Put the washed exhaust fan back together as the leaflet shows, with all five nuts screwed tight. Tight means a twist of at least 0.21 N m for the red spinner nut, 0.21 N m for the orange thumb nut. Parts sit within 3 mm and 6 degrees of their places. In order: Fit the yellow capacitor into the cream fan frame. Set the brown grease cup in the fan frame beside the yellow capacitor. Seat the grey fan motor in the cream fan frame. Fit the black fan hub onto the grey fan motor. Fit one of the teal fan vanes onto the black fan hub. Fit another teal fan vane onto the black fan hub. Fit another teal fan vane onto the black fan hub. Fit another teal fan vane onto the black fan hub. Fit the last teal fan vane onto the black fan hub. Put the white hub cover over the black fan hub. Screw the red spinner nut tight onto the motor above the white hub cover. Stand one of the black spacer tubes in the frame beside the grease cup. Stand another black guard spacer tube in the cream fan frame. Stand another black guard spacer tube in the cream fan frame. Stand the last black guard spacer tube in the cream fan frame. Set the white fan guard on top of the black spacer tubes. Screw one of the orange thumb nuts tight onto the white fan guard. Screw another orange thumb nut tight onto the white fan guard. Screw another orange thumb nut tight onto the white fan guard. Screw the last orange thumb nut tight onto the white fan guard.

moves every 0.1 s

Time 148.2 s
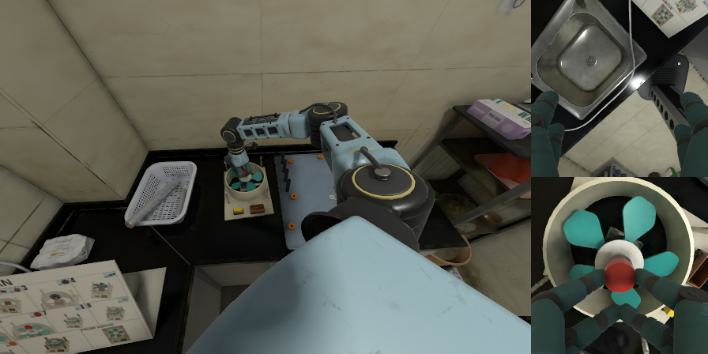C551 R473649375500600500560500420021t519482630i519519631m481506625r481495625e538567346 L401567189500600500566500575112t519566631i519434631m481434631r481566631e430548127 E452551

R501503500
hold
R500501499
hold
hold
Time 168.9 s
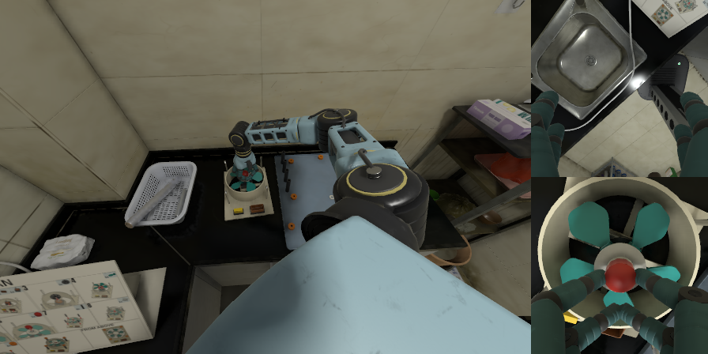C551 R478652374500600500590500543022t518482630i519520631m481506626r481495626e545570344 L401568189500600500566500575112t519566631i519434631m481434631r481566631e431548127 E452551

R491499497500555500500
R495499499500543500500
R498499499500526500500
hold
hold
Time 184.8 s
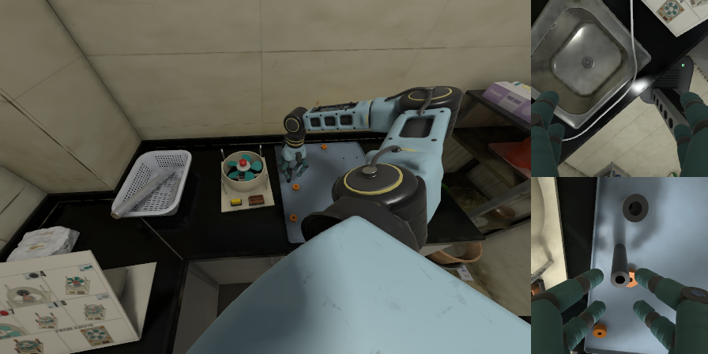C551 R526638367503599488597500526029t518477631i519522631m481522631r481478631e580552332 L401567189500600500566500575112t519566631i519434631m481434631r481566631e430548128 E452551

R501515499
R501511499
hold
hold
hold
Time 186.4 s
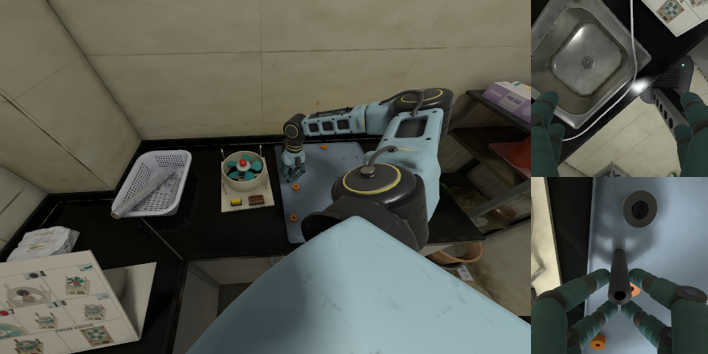C551 R526643367503599488597500526016t518484631i519516631m481509631r481490631e578553332 L401567189500600500566500575112t519566631i519434631m481434631r481566631e430548128 E452551

Rt500499500m500495500r500505500
Rt500503499i500494498m500494497r500505497
Rt500513495i500480492m500481490r500519490
Rt500522490i500469483m500470479r500530480
R500494499t500523488i500466479m500468476r500532476
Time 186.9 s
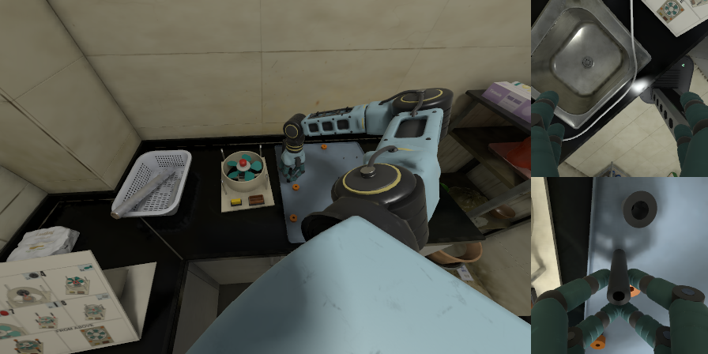C551 R526643367503599488597500526010t519487630i519513630m481505630r481495630e578553332 L401567189500600500566500575112t519566631i519434631m481434631r481566631e430548128 E452551

R500486499m500468476r500532476
R500477499
R499470498
R493465496500498500500
R483459492500495500500
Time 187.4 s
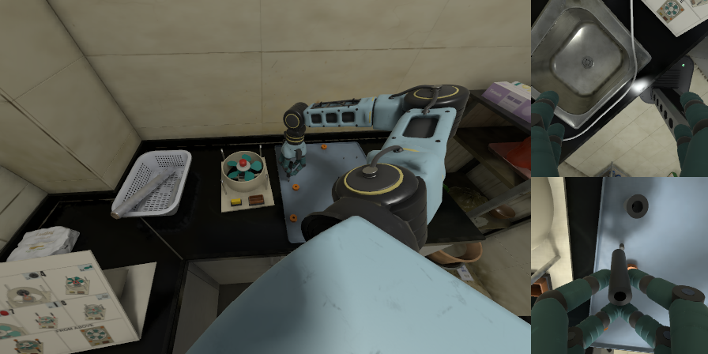C551 R525633367503599489597500526010t519487629i519513630m481505630r481495630e581550331 L401567189500600500566500575112t519566631i519434631m481434631r481566631e430548128 E452551

R472456487499492500500
R464453482499490500500
R460456481499490500500
R460462481500490500500
R465473484500491500500
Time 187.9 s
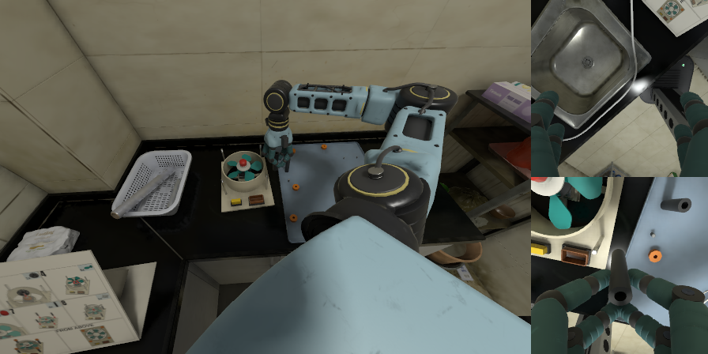C551 R509613359505599490592500540010t519487629i519513630m481505630r481495630e577551334 L401567189500600500566500575112t519566631i519434631m481434631r481566631e430548128 E452551

R472486487499492500500
R482499491499495500500
R491510495
R497513497500499500500
hold
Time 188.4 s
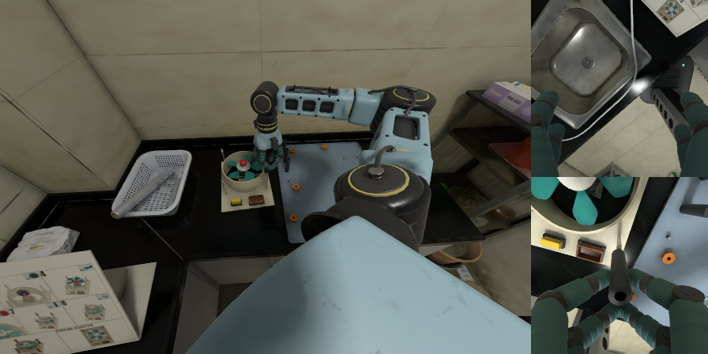C551 R502614356506599489589500545010t519487629i519513630m481505630r481495630e572554337 L401567189500600500566500575112t519566631i519434631m481434631r481566631e430548128 E452551

hold
hold
hold
R501500499502500500500
R501500499503500499500
R502504499
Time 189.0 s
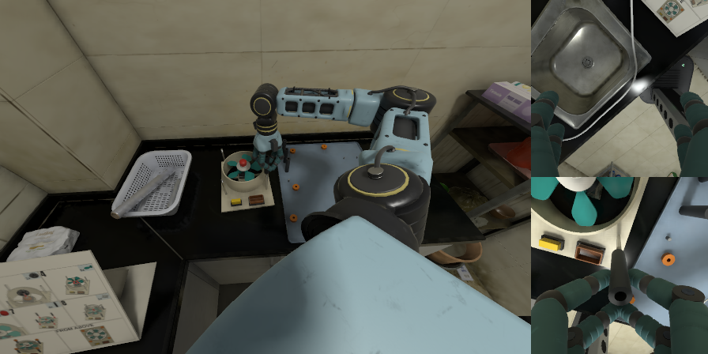C551 R502615356506599491589498546010t519487629i519513630m481505630r481495630e572555337 L401567189500600500566500575112t519566631i519434631m481434631r481566631e430548128 E452551

R501508499
R501507499
hold
hold
R501500499
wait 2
R501500499
R501501499t500521490i500466478
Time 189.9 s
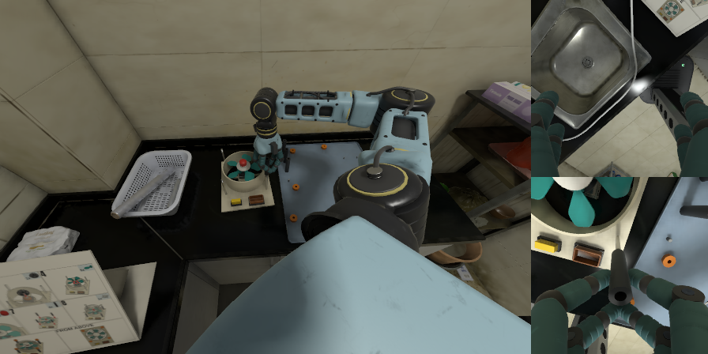C551 R503617356507599492589498545010t519487629i519513630m481505630r481495630e572555337 L401567189500600500566500575112t519566631i519434631m481434631r481566631e430548128 E452551

R501502499
R501503499
R501505499
R501506500
hold
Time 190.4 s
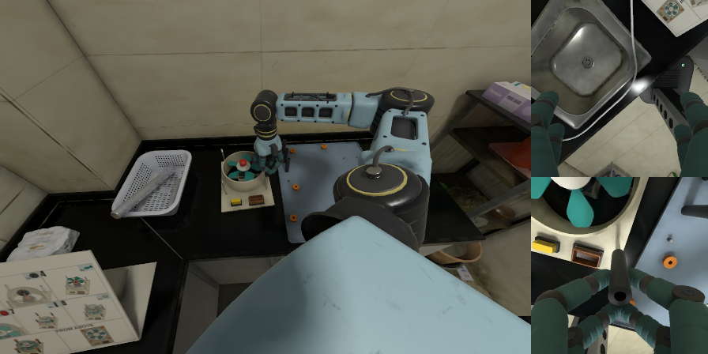C551 R503619356507599492589498545010t519487630i519513630m481505630r481495630e572555337 L401567189500600500566500575112t519566631i519434631m481434631r481566631e430548128 E452551

R500502499
R500500499
hold
hold
R501501499
R501504499501500500500
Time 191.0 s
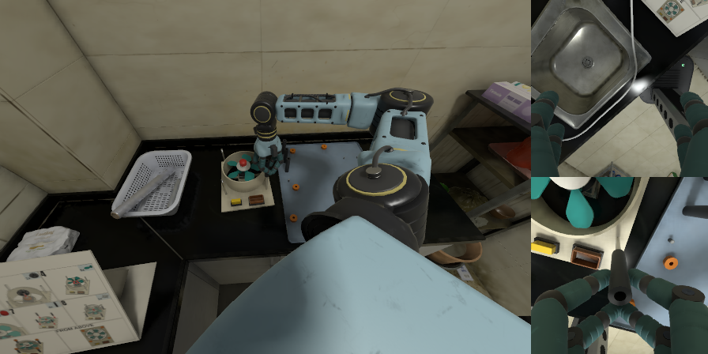C551 R503620356507599492589498545010t519487630i519513630m481505630r481495630e571555337 L401567189500600500566500575112t519566631i519434631m481434631r481566631e430548128 E452551

R501509499
R501513499
R501516500
R500518499
R500521499
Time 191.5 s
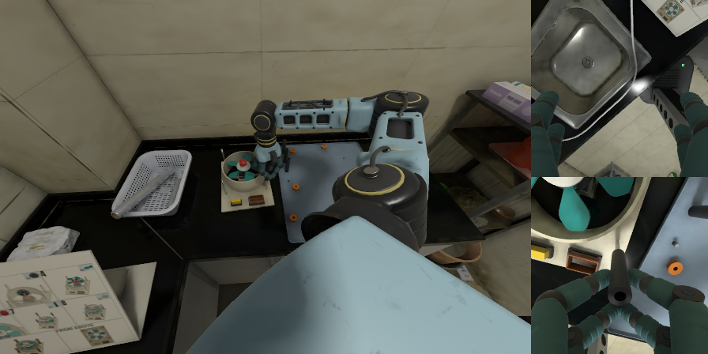C551 R503626356507599492589497545010t519487630i519513630m481505630r481495630e571557338 L401567189500600500566500575112t519566631i519434631m481434631r481566631e430548128 E452551

R501523499
R501525499
R501526500
R501527500
R501526499
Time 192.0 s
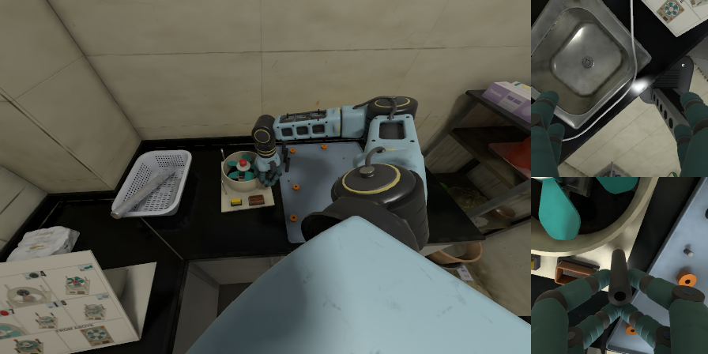C551 R503638356507599492589497545010t519487630i519513630m481505630r481495630e569560338 L401567189500600500566500575112t519566631i519434631m481434631r481566631e430548128 E452551

R501520499
R501513499
R501506499
hold
hold
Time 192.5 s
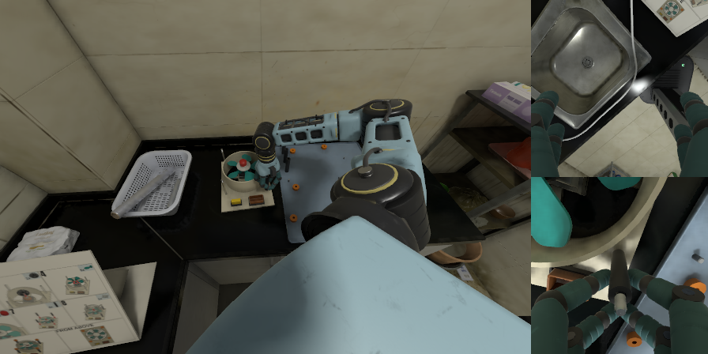C551 R503642356507599493589497545010t519487630i519513630m481505630r481495630e568562339 L401567189500600500566500575112t519566631i519434631m481434631r481566631e430548128 E452551

Rt500516493i500473485m500475484r500525484
Rt500506498i500490496m500491496r500509496
Rt500499500i500501500m500501500r500499500
Rt500497500i500503500m500503500r500497500
Rt500495500i500504500m500505500r500495500
Rt500490500i500509500m500514500r500486500
Rt500492501m500514500
Rt500497501i500504500r500490500
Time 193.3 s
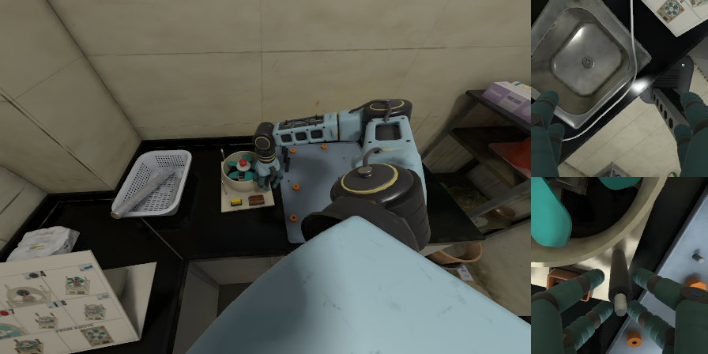C551 R503643356507599493589497545029t519477630i519522631m481517631r481483631e568562339 L401567189500600500566500575112t519566631i519434631m481434631r481566631e430548128 E452551

R500498500r500495500
R501490500
R501481500
R501471501500498500500
R502466504499494500500
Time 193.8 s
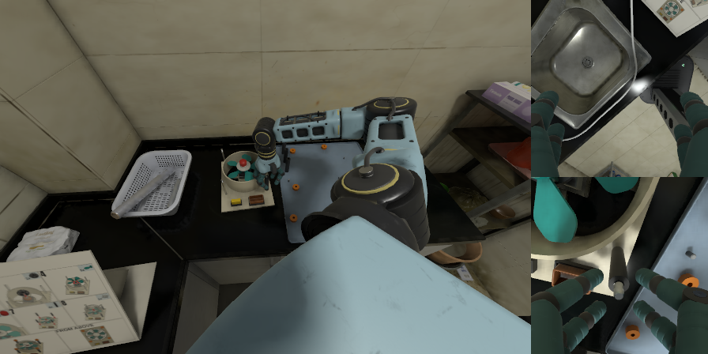C551 R503637356507600493589497546030t519477631i519523631m481522631r481478631e569560338 L401567189500600500566500575112t519566631i519434631m481434631r481566631e430548128 E452551

R505467514498483499500
R508472525498470499500
R511478536498457498500
R513482543497448497500
R514486547498444496500
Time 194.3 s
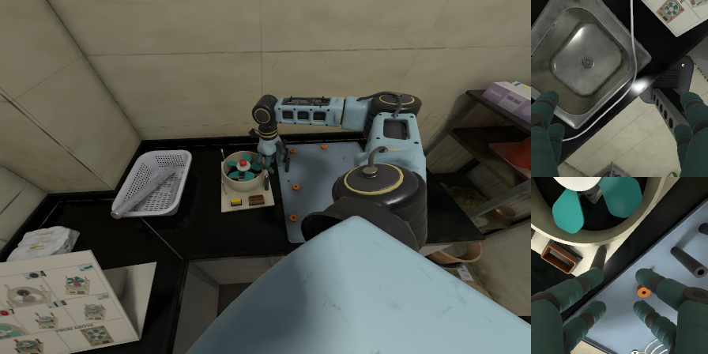C551 R506625368512599494558498581030t519477631i519523631m481522631r481478631e568558339 L401567189500600500566500575112t519566631i519434631m481434631r481566631e430548128 E452551

R514489548498442496500
R515492548499442496500
R515494547500442496500e492498504
R516496547502442496500
R515497548503441496500
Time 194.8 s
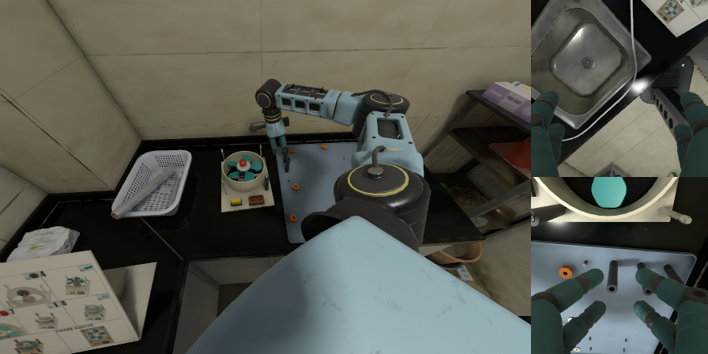C551 R512622389518598505475500597030t519477631i519523631m481522631r481478631e564559341 L401568189500600500566500575112t519566631i519434631m481434631r481566631e430548127 E452551

R516499548503441496500
R516501548503441496500
R516505547504443497500
R515508545505445497500
R514513540505452498500
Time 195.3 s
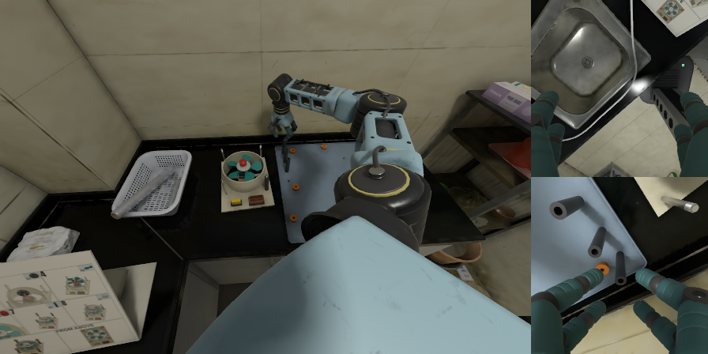C551 R519623410510597521410500543029t519477631i519523631m481522631r481478631e563559341 L401568189500600500566500575112t519566631i519434631m481434631r481566631e430548127 E452551

R512516533505460499500
R508520521504474500500
R504520510503486500500
R502514503
hold
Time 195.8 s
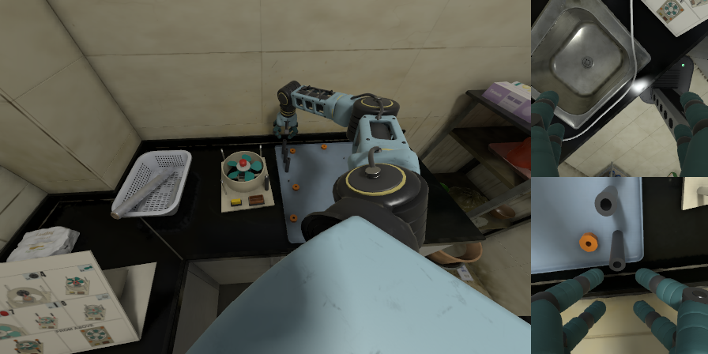C551 R521631420502596527400500506029t519477631i519523631m481522631r481478631e561562342 L401568189500600500566500575112t519566631i519434631m481434631r481566631e430548127 E452551

R500501499
hold
hold
hold
R502504499
R503510499
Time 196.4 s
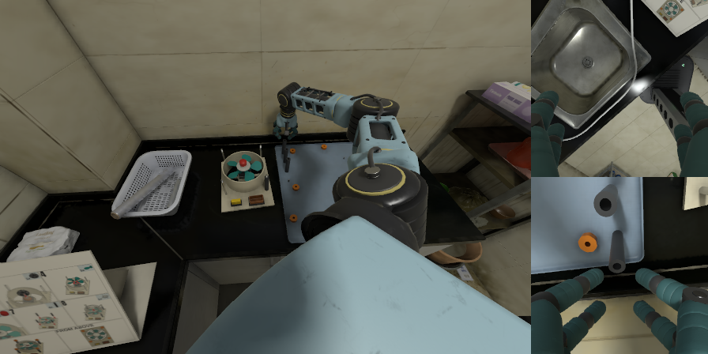C551 R521632420502596528400500506029t519477631i519523631m481522631r481478631e561562342 L401568189500600500566500575112t519566631i519434631m481434631r481566631e430548127 E452551

R503515499
R501517499
R501518499
R500518499
R500515499
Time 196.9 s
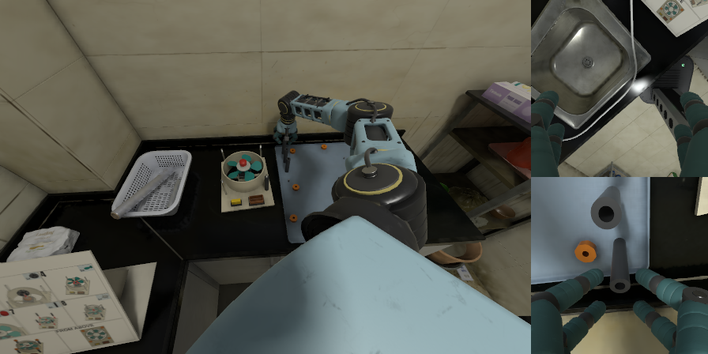C551 R522639420502596528400500506029t519477631i519523631m481522631r481478631e560565342 L401568189500600500566500575112t519566631i519434631m481434631r481566631e430548127 E452551

R500510499
R501505499
R501502499
hold
hold
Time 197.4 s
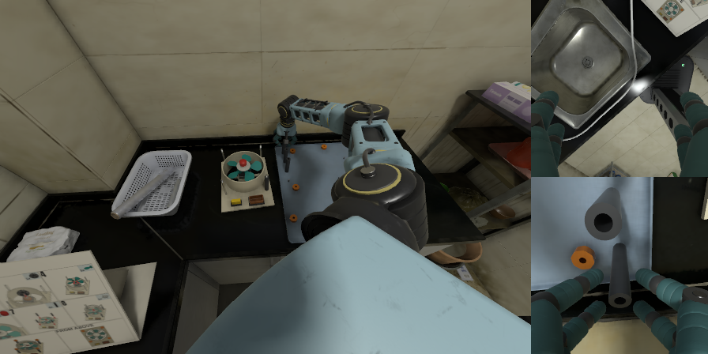C551 R522643420502596528400500506029t519477631i519523631m481522631r481478631e559566342 L401568189500600500566500575112t519566631i519434631m481434631r481566631e430548127 E452551

hold
Rt500505500i500496500m500496500r500504500
hold
Rt500505500m500496500r500504500
Rt500505500i500496500m500496500r500504500
Rt500505500m500496500r500504500
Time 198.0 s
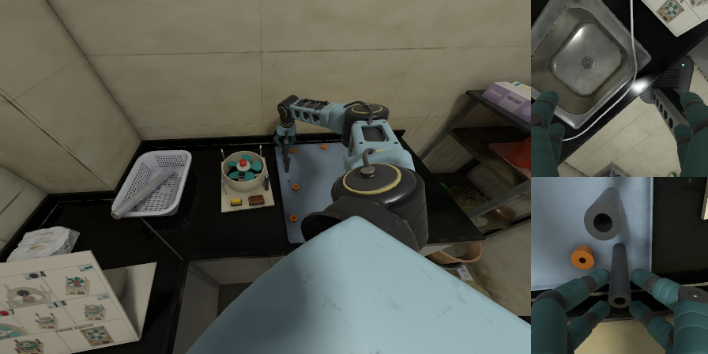C551 R522643420502596528400500506018t519484631i519518631m481517631r481483631e559566342 L401568189500600500566500575112t519566631i519434631m481434631r481566631e430548127 E452551

Rt500505500i500496500m500496500r500504500
Rt500505500i500496500m500496500r500504500
Rt500499500i500501500m500496500r500504500
Rm500496500r500504500
Rm500496501r500504501
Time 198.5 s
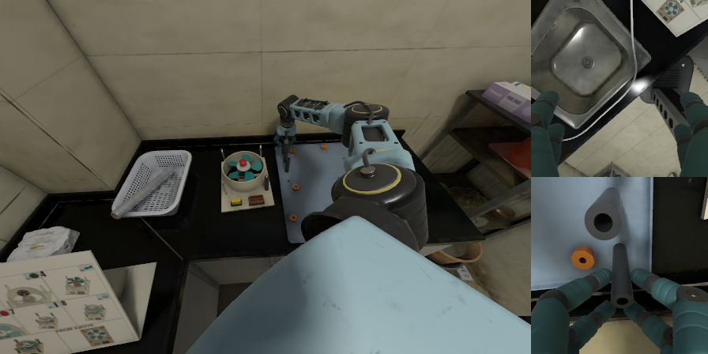C551 R522642420502596528400500506017t519485631i519518631m481511631r481489631e559566342 L401568189500600500566500575112t519566631i519434631m481434631r481566631e430548127 E452551

Rm500496501r500504501
Rm500496500r500505500
Rm500494500r500506500
Rt500510496i500486495m500487493r500513493
Rt500505500i500496500m500497500r500503500
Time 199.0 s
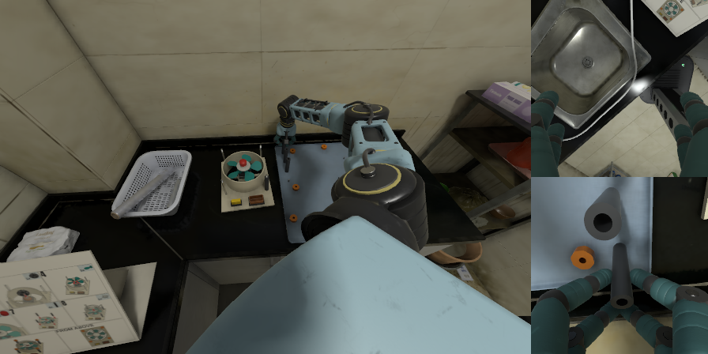C551 R522643420502596528400500506013t519487630i519516630m481506631r481494631e559566342 L401568189500600500566500575112t519566631i519434631m481434631r481566631e430548127 E452551

Rt500502500i500498500m500495498r500505498
Rt500510495i500483493m500481490r500519490
Rt500519489i500469483m500469479r500531479
Rt500522487i500465479m500465474r500535474
hold
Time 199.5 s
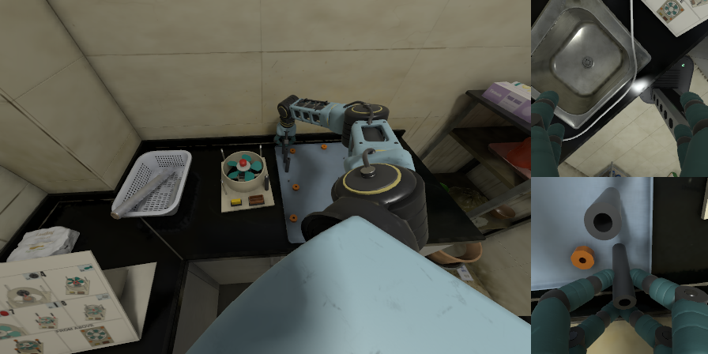C551 R522643420502596528400500506010t519490629i519516630m481505631r481495631e559566342 L401568189500600500566500575112t519566631i519434631m481434631r481566631e430548127 E452551

R501494499t500520489
R501485499
R500475499
R498468497
R491463494500501500500
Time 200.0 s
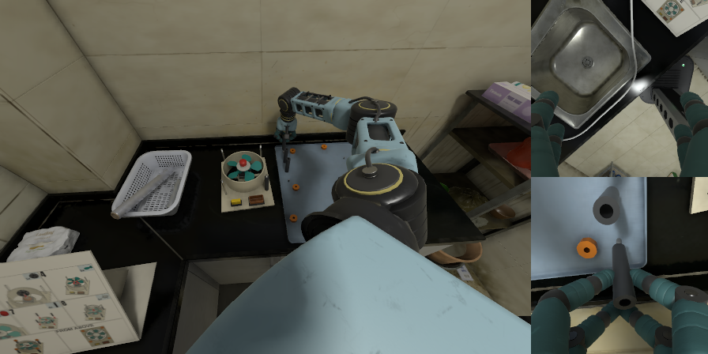C551 R522634419502596528400500506010t519490629i519516630m481505631r481495631e561563341 L401568189500600500566500575112t519566631i519434631m481434631r481566631e430548127 E452551

R480459490500502500500
R468456484499504500500e497487503
R457453478499505500500e491489505
R452455476500505500500
R453461476500505500500
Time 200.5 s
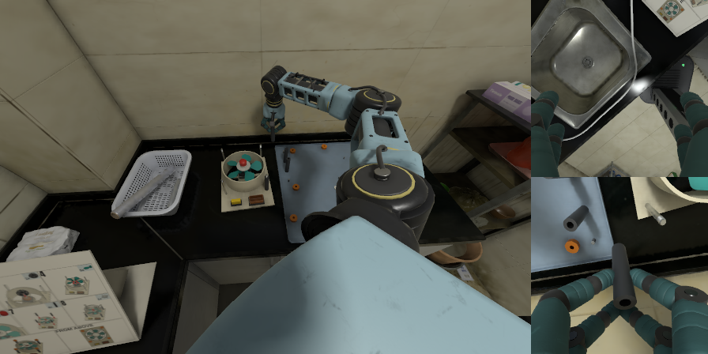C551 R508616413503596528401500511010t519490629i519516630m481505631r481495631e560558343 L401567189500600500566500575112t519566631i519434631m481434631r481566631e430548128 E452551

R459473478500504500500
R467486483499503500500
R478500488
R488511493i500465478
R496513497
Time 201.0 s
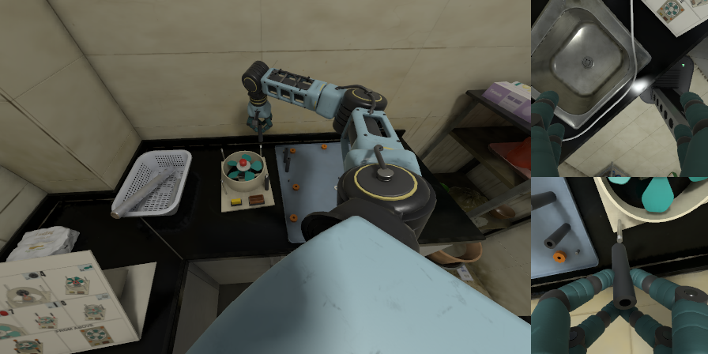C551 R495612406504596527401500515010t519490629i519516630m481505631r481495631e554559345 L401567189500600500566500575112t519566631i519434631m481434631r481566631e430548128 E452551

R499509499
hold
R501500499
hold
hold
R503500499502501503500
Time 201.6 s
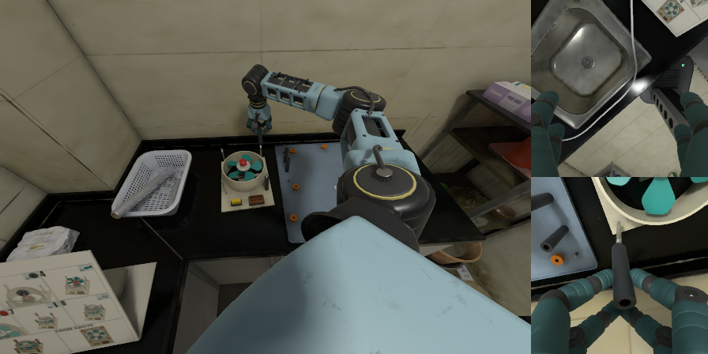C551 R494614406504596527401500515010t519490629i519516630m481505631r481495631e553560345 L401567189500600500566500575112t519566631i519434631m481434631r481566631e430548127 E452551

R504500498504501506500
R504504497
R503507498
R502506499
hold
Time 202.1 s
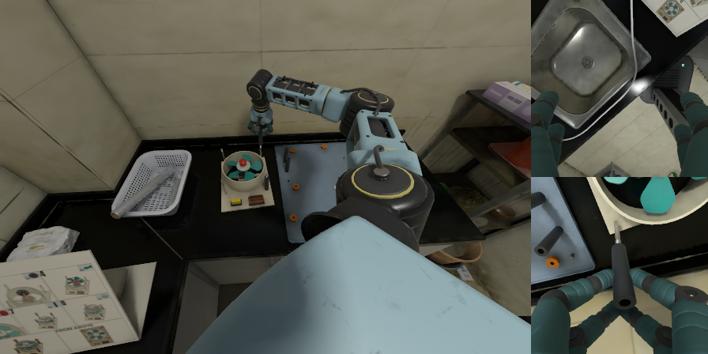C551 R495616406499595530401494516010t519490629i519516630m481505631r481495631e557560344 L401567189500600500566500575112t519566631i519434631m481434631r481566631e430548128 E452551

hold
Rt500519490
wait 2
R500501499
hold
R500502498
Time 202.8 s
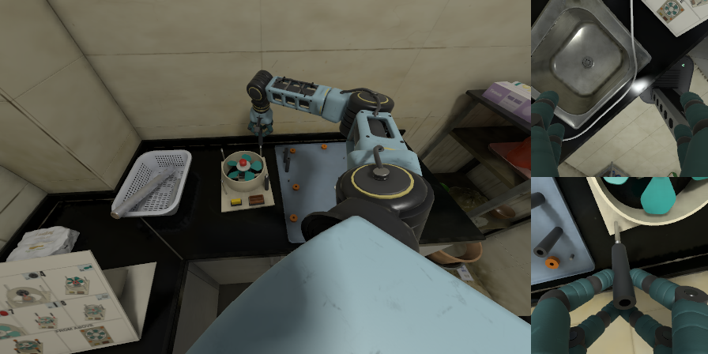C551 R495616406499595530401494516010t518490629i519516630m481505631r481495631e557560343 L401567189500600500566500575112t519566631i519434631m481434631r481566631e430548127 E452551

R500502498
R501504499
R501505499
R501504500
R500502499
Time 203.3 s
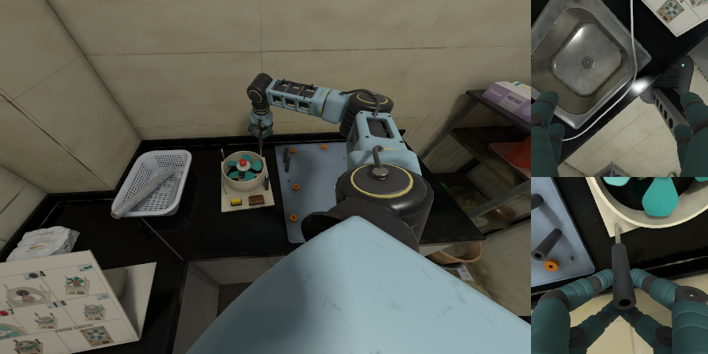C551 R495618405499595530401494516010t518490629i519516630m481505631r481495631e557560343 L401567189500600500566500575112t519566631i519434631m481434631r481566631e430548127 E452551

hold
hold
hold
R501501500500500501500
R501504500
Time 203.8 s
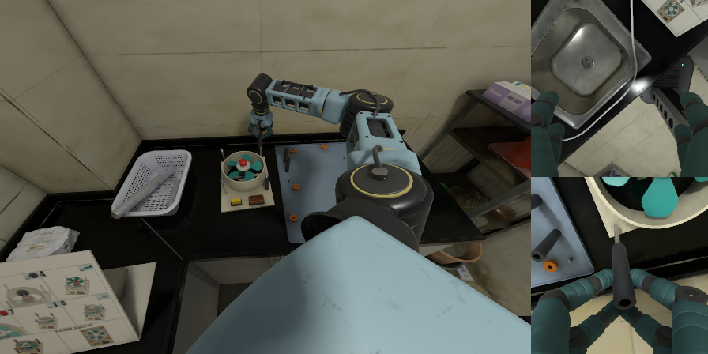C551 R495619405499595530401494516010t518490629i519516630m481505631r481495631e557560343 L401567189500600500566500575112t519566631i519434631m481434631r481566631e430548128 E452551

R501509500
R501513499
R501516499
R501517499t500519491i500465477
R501520499
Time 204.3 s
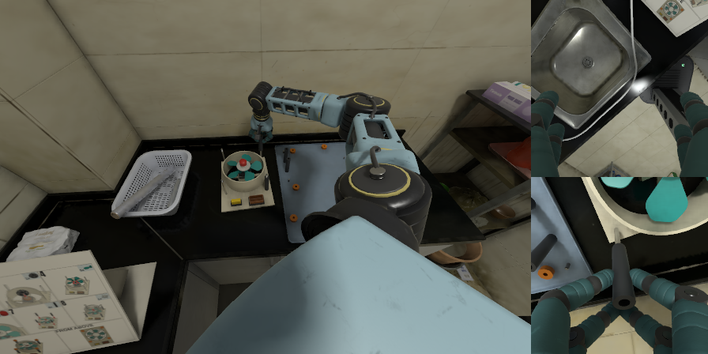C551 R495625405499595530401494516010t518489630i519515630m481505631r481495631e557562343 L401567189500600500566500575112t519566631i519434631m481434631r481566631e430548128 E452551

R500523499
R500525499
R500527499
R501527499
R501526499
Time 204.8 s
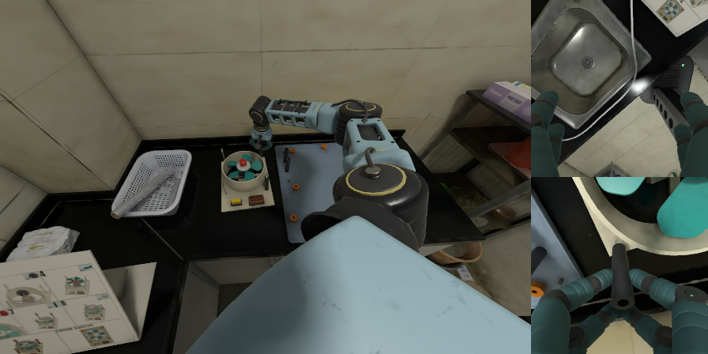C551 R495636405499595530401494516010t518489630i519515630m481505631r481495631e555565343 L401567189500600500566500575112t519566631i519434631m481434631r481566631e430548127 E452551

R501519499
R501513499
R501506499
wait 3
Rt500510495i500481491m500481489r500519489
Rt501500500i500499500m500499500r500499500
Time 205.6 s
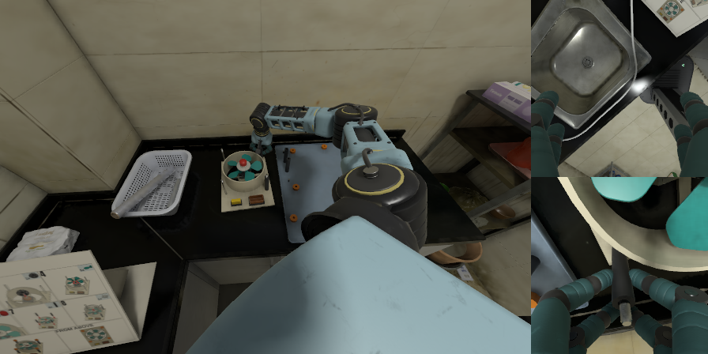C551 R495642405499595530401494516010t518489630i519515630m481505631r481495631e554567343 L401567189500600500566500575112t519566631i519434631m481434631r481566631e430548127 E452551

Rt500498500i500502500m500502500r500498500
Rt500496500i500504500m500504500r500496500
Rt500489500i500510500m500515499r500486499
Rt500489501i500512501m500515500r500485500
Rt500494501i500506501
